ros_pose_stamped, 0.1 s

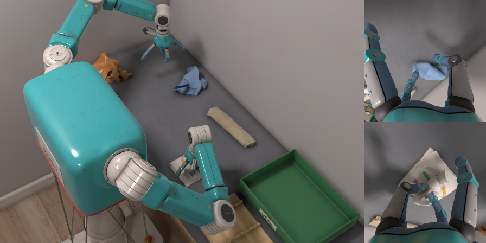R 349 -135 45, 1 12 -99, 0 99 12, 1, tips 0 -7 120, 75 0 122, 0 8 119, -76 0 122. L 528 362 150, 1 -1 -100, 24 97 0, 44, tips 0 29 123, 96 0 108, 0 -28 123, -95 0 110. Base. Camera -270 -937 1484, 37 53 -76, 83 -55 2
right_pose: {position: {x: 0.3485, y: -0.1346, z: 0.0450}, orientation: {x: 0.001, y: 0.998, z: 0.058, w: 0.004}}
right_gripper: {position: 0.0011}
right_thumb: {thumb_x: 0.0000, thumb_y: -0.0069, thumb_z: 0.1202}
right_index: {index_x: 0.0754, index_y: 0.0000, index_z: 0.1217}
right_middle: {middle_x: 0.0000, middle_y: 0.0077, middle_z: 0.1189}
right_ring: {ring_x: -0.0756, ring_y: 0.0000, ring_z: 0.1219}
left_pose: {position: {x: 0.5279, y: 0.3617, z: 0.1501}, orientation: {x: 0.121, y: 0.993, z: -0.003, w: 0.006}}
left_gripper: {position: 0.0438}
left_thumb: {thumb_x: 0.0000, thumb_y: 0.0287, thumb_z: 0.1233}
left_index: {index_x: 0.0961, index_y: 0.0000, index_z: 0.1082}
left_middle: {middle_x: 0.0000, middle_y: -0.0285, middle_z: 0.1231}
left_ring: {ring_x: -0.0951, ring_y: 0.0000, ring_z: 0.1096}
base: {forward: 0.0000, left: 0.0000, turn_left: 0.000}

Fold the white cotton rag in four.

right_pose: {position: {x: 0.3480, y: -0.1394, z: 0.0362}, orientation: {x: 0.003, y: 1.000, z: 0.027, w: 0.005}}
right_gripper: {position: 0.0000}
right_thumb: {thumb_x: 0.0000, thumb_y: 0.0039, thumb_z: 0.1130}
right_index: {index_x: 0.0755, index_y: 0.0000, index_z: 0.1216}
right_middle: {middle_x: 0.0000, middle_y: -0.0070, middle_z: 0.1094}
right_ring: {ring_x: -0.0755, ring_y: 0.0000, ring_z: 0.1217}
left_pose: {position: {x: 0.5281, y: 0.3618, z: 0.1499}, orientation: {x: 0.120, y: 0.993, z: -0.003, w: 0.006}}
left_gripper: {position: 0.0441}
left_index: {index_x: 0.0970, index_y: 0.0000, index_z: 0.1087}
left_middle: {middle_x: 0.0000, middle_y: -0.0291, middle_z: 0.1231}
left_ring: {ring_x: -0.0966, ring_y: 0.0000, ring_z: 0.1081}
base: {forward: 0.0002, left: 0.0000, turn_left: 0.000}
